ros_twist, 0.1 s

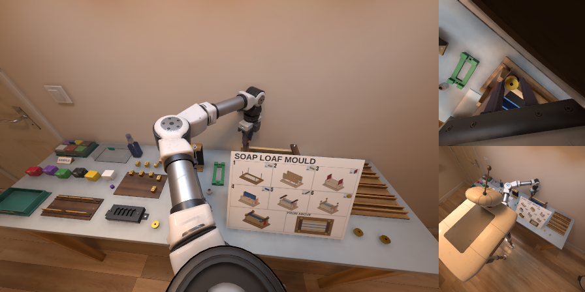R 834 -72 994, 0 1 -100, 79 -61 0, 33. Base. Camera 252 8 1487, 73 7 -68, 10 -100 0

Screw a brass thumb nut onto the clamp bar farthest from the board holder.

twist: {linear: {x: 0.001, y: 0.004, z: 0.001}, angular: {x: -0.01, y: 0.03, z: 2.03}}
gripper: {position: 0.033}
cmd_vel: {linear: {x: 0.000, y: 0.000}, angular: {z: 0.00}}
